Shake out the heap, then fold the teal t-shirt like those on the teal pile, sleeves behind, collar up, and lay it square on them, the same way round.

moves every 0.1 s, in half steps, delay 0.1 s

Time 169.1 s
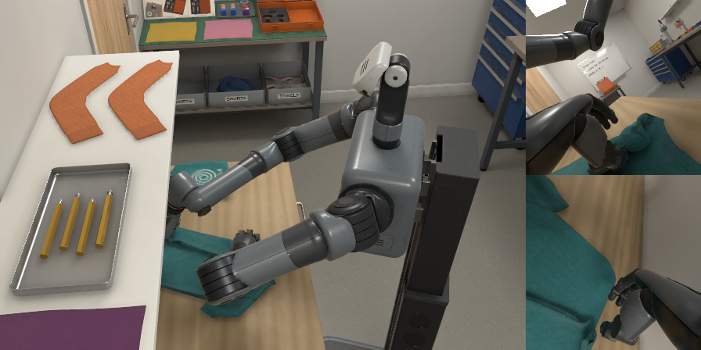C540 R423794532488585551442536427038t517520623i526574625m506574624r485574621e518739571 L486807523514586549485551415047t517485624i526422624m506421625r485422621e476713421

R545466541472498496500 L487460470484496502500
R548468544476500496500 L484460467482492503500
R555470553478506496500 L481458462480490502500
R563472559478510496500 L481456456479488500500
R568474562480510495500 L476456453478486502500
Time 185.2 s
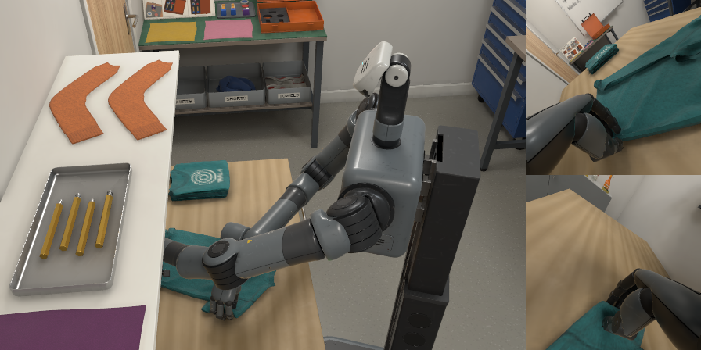C540 R472815475500600500465500407017t517529624i525561625m506563624r486561621e539762563 L413815504500600500497500400006t517466624i524444625m506442624r487445621e476726441

Rt500505500i500495500m500495500r500495500 Lt500495500i499505500m500504500r500505500
Rt500505500i499495500m500495500r500495500 Lt500494500i499506499m500505500r500504500
Rt500506500i499494500m500495500r500494500 Lt500493500i499506499m500505500
Rt500506500i499494500m500495500r501494500 Lt500494499m500505500
Rt500507500i499494499m500495500r501494500 Lt501493498m500501499
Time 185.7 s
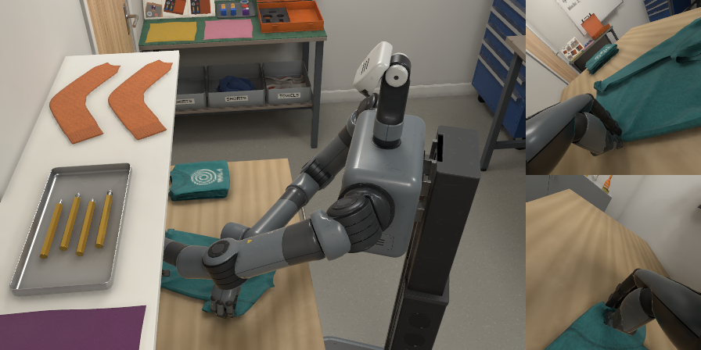C540 R472815475500600500465500407004t517535624i524554625m506556625r487554621e539762563 L413815504500600500497500400000t516463625i524447626m506448625r487452621e476726441

Rt500508499m500494500 Lt503478492i499512495m500506497
Rt500504499m500494500 Lt505464484i498519491m500509495
Rt501514496i499492497m500496498 Lt507455476i498524487m500513493
Rt503529489i499484493m500492495 Li498524488
Rt506541480i498477489m500489493
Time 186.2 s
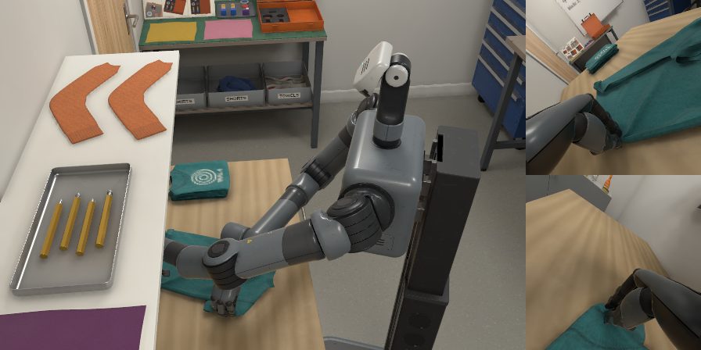C540 R472815475500600500465500406000t516535625i524552625m506551626r487548621e539762563 L413815504500600500497500400000t515463625i524449625m506449625r487452621e476726441

Rt507544477i498475487m500487492
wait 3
Ri498474487
hold
hold
R501492502496500501500 L501496502497500503500e495486495
R502478506494500502500 L501488504491500507500
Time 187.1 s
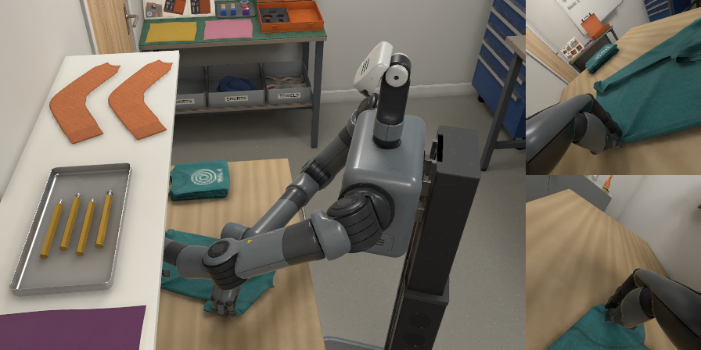C540 R472815475500600500465500406000t515538625i524552625m506553626r487548621e539762563 L413815504500600500497500400000t515462625i524450625m506449625r487452621e476726441

R506466513490500503500 L502480508488498510500
R507458519487500504500 L505472511486498510500
R508458521485500504500 L506472513485500513500
R509462524487500504500 L506474513483500513500
R510468528487500504500 L506478515481500512500
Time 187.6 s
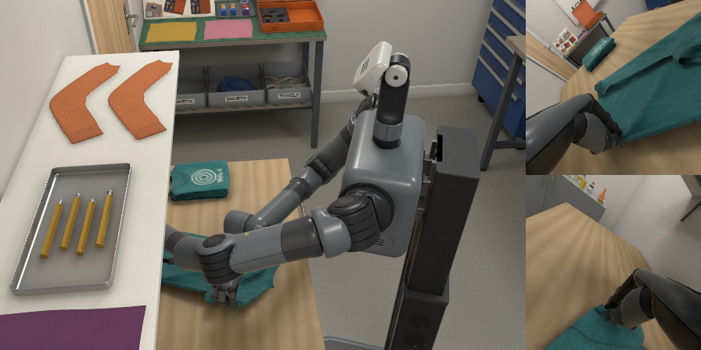C540 R473806478497599490465489407000t515538625i524552625m506553626r487548621e544762570 L414810506492599489498489401000t515462625i524450625m506449625r487452621e473716437

R511472532487500504500 L505482517480502510500
R510476537488500501500 L506484519480502510500
R512478540488500501500 L509484523478502510500e495464539
R513482546488500503500 L509486524478502510500
R514486550488500503500 L508488527480500510500
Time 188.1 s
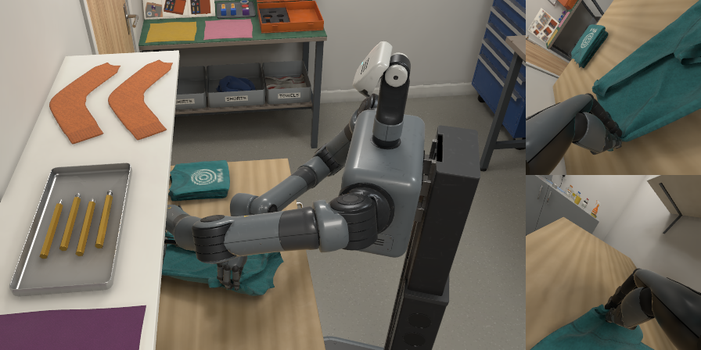C540 R476798487494597478465477409000t515539625i524552625m506553626r487548621e551761580 L415804510482594470499470405000t515462625i524450625m506449625r487452621e471706444

R512490542490500503500 L507492523484500509500
R509494533494500502500 L505494517488502508500
R503498518496500499500 Lt508457477
L501498502498500501500
hold
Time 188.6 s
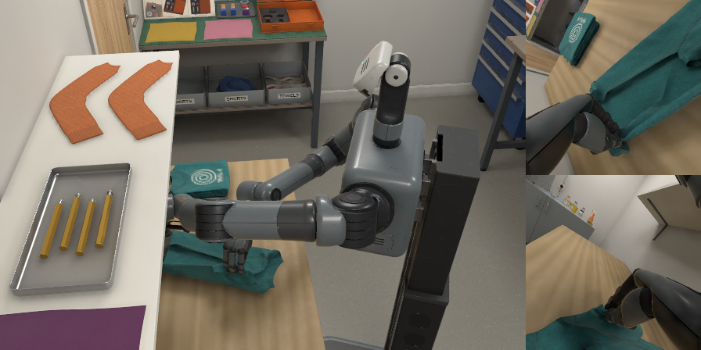C540 R478795497491595470466469411000t515539625i524552625m506553626r487548621e559759589 L417802515475587458501457410000t515462625i524450625m506449625r487452621e471703452

hold
R502500499 L500500500
R502500501
R504500507498500501500 L502502506497500503500
R504502513494500502500 L503502512493500504500
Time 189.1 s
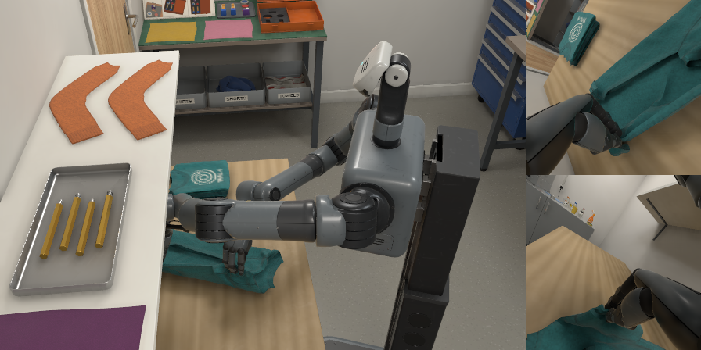C540 R478796497492595470466469411000t515539625i524552625m506553626r487548621e559759589 L416802515475587458501457410000t515462625i524450625m506449625r487452621e471703452

R507506523490500503500 L508504521486498508500
R509510533489500505500 L510508526482498511500
R510514535487500504500 L509510531480500512500
R509516531487500504500e530498510 L508510529481500512500
R508518529487500504500 L507512525482498511500
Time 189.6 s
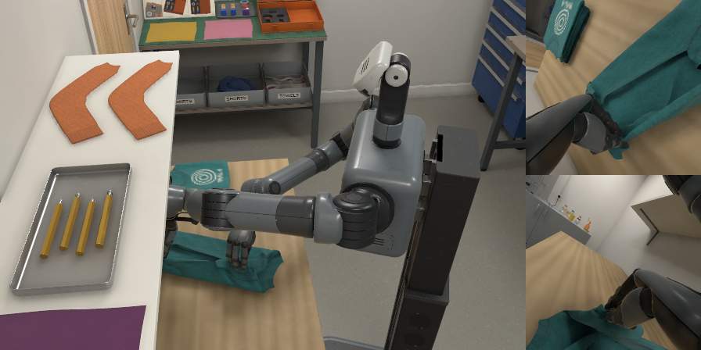C540 R480798504489591460467459415000t515539624i524552625m506553626r487548621e565757593 L418804521469578445506444417000t515462625i524450625m506449625r487452621e474705463

R508522527488500503500 L507514523484498511500
R507526525490500503500 L509516523486498508500
R507528523490500503500 L507520523487498506500
R507528519492500500500 L506518519491498505500
R504520513494500500500 L504512513493498504500
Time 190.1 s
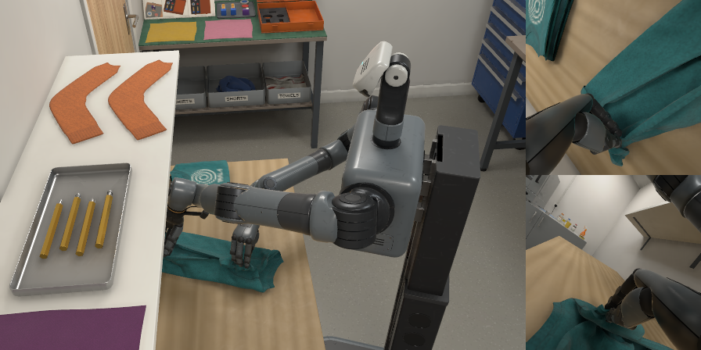C540 R482804511486586451468449420000t515539624i524552625m506553626r487548621e571757594 L420808527465567435512434426000t515462625i524450625m506449625r487452621e480713476

R502510506496500501500 L502506506
R500504500
hold
hold
hold
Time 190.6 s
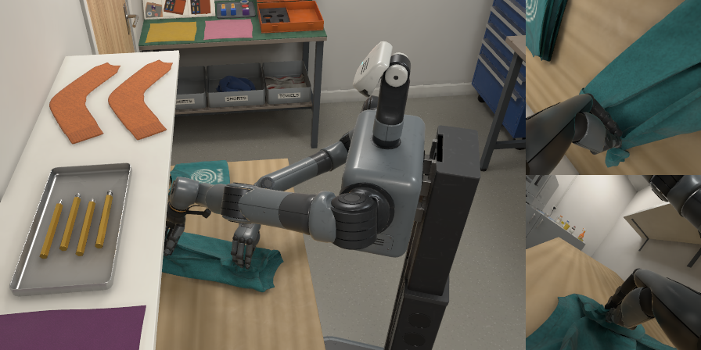C540 R482806512486585449468447421000t515539624i524552625m506553626r487548621e573758593 L420809528465565433514432428000t515462625i524450625m506449625r487452621e484717480

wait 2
L501500502t507462481i498520490m500509495r500498500
L501500504t504483492i500504497m500496498r499492500
L504500505t502510499i502484500m500485500r498481501
L501500504t501520500i502479500m500480501r498479500
L501500504t502523500i502478499m500480500r499485500
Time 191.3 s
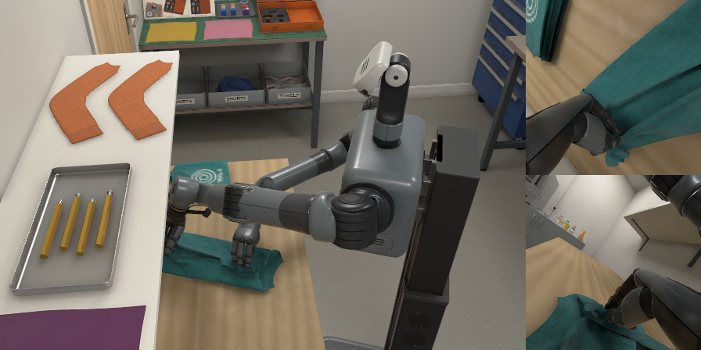C540 R482806512486585449469447421000t515539624i524552625m506553626r487548621e573758593 L420809529465565433514432428000t516460623i524446625m506444624r487445621e484717481

L502500506t500515500i501487500m500489500r499491499
L503500512t500505499i500496499r499494500
L505500517502500499500t499500500
L507496523t500499500i500501500m500501500r500498500
L508494529502502499500
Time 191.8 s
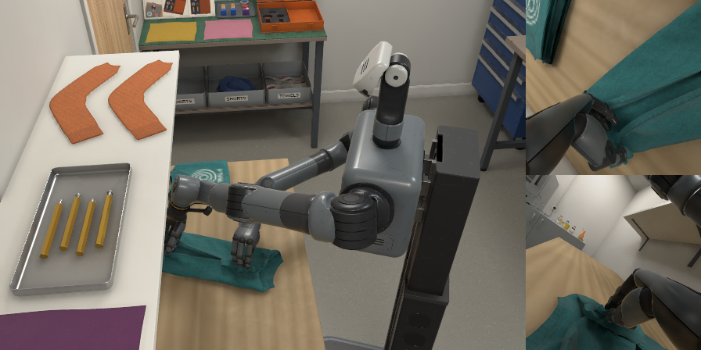C540 R482806512486585449469447421000t515539624i524552625m506553626r487548621e573758593 L421809531465565433514433427039t517481623i526426624m506426625r485427621e487719483

L508494529504502499500
L509494524
L509492518506500500500e488494487
L510488514511502503500e455476459
L505482511518502503500
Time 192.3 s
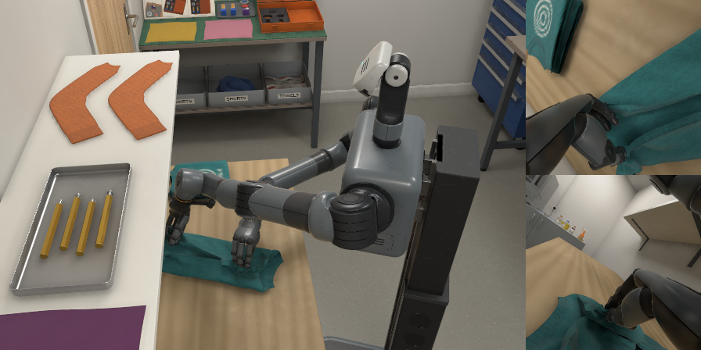C540 R483806512486585449469447421000t515539624i524552625m506553626r487548621e573758593 L424808538465568436512435425037t517480623i526426625m506426625r485426621e490721487

L509480508519500501500
L509474508519500501500
L510472507521500502500
L510468505521500502500
L509468502519500501500
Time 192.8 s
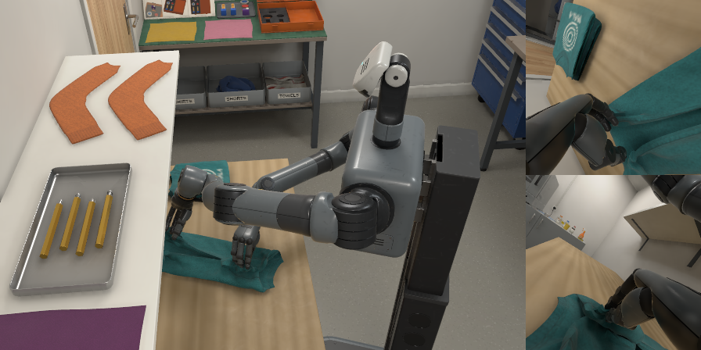C540 R482806512486585449469447421000t515539624i524552625m506553626r487548621e573758593 L426802542462577449514450415037t517480623i526426625m506426625r485426621e478711473

L506472500515500502500
L504480499511500501500
L502490499
L500496500502500499500
hold
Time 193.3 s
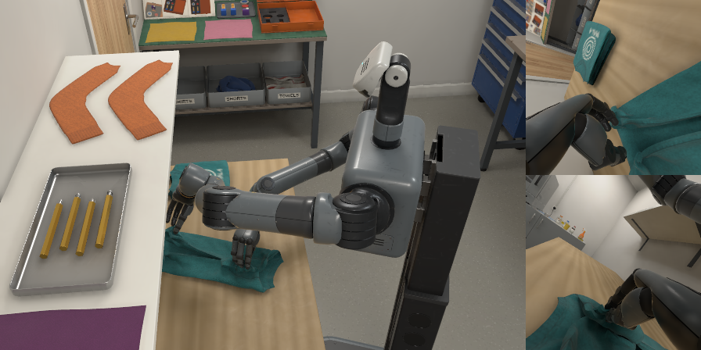C540 R482806512486585449469447421000t515539624i524552625m506553626r487548621e573758593 L427796542461582459514461409037t517480623i526426625m506426625r485426621e474706465

hold
hold
R501502502t508540478i498475488m500487493
R501504504t505527487i499487494m500496496r499507501
R504504505t503500497i501507499m500512499r498520502
R503504503t502479500i502523500m500521500r497529501
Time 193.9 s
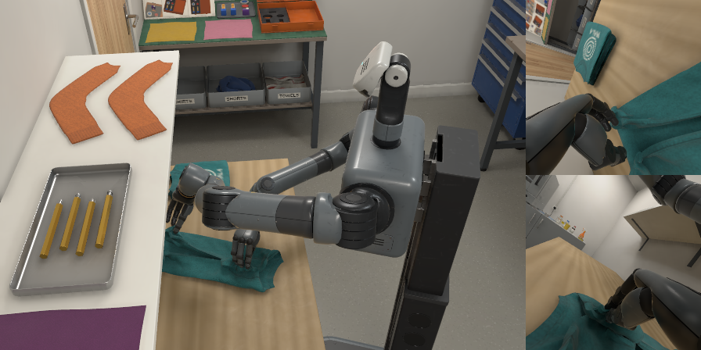C540 R483807512486585449469447421000t515539624i524552625m506554625r487551622e573758593 L427795542461582459514461409037t517480623i526426625m506426625r485426621e474705464

R501504504t502475500i502523500m500518500r498521500
R501504504t501476500i502522499m500516499r499509498
R501504504t500490499i501509499m500507499r500504498
R502504506t500498500i500502500
R503502512502500499500
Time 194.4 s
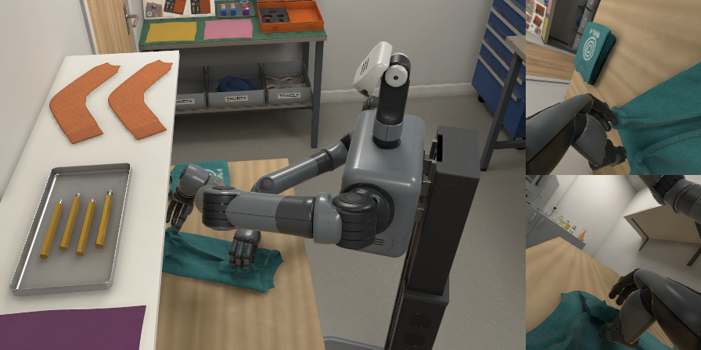C540 R483808514486585449469447421046t517515623i526578624m506577624r485575621e573758593 L427796542461582459514461409037t517480623i526426625m506426625r485426621e474705464

R505500517504500499500i500499500
R508500527506500498500t500501500
R508500535506500498500
R509500537506500498500
R509500537506500498500
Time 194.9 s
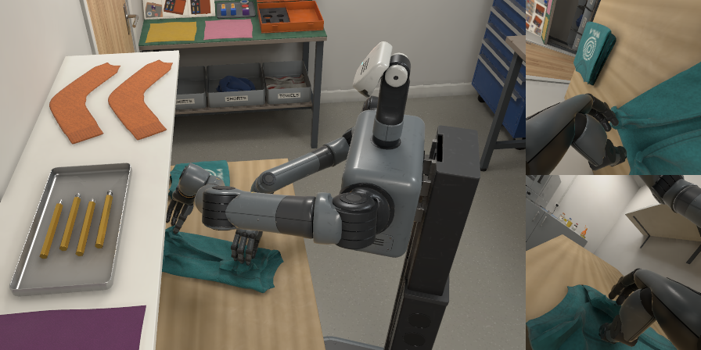C540 R485808521487587453468451419044t517516624i526577624m506577624r485577621e575756596 L427795542461582459514461409037t517480623i526426625m506426625r485426621e474705464

R510498537508500498500
R511496538508500498500
R511496538508500498500
R509494537508500498500
R506492536509502495500
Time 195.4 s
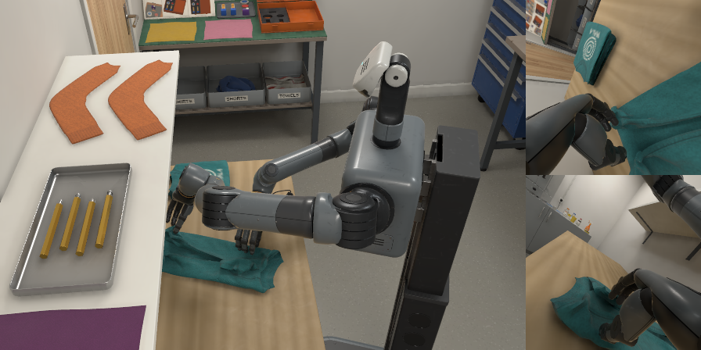C540 R488808531488590459467457416044t517516624i526577624m506577624r485577621e579752601 L427795542461582459514461409037t517480623i526426625m506426625r485426621e474705464

R503488532509506493500
R500484529509510495500
R500482529511512495500
R502478529510512493500
R501474527510512493500
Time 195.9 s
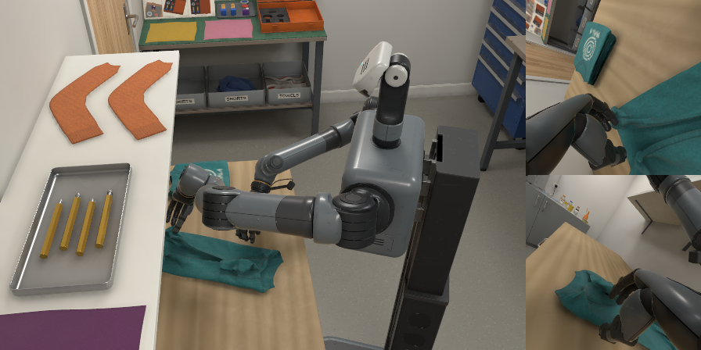C540 R488804541490594468458467415044t517516624i526577624m506577624r485577621e581746606 L427795542461582459514461409037t517480623i526426625m506426625r485426621e474705464

R499470525510512493500
R499466525510512493500e504466522
R498462523510514493500
R498462521510512493500
R496468516509510493500
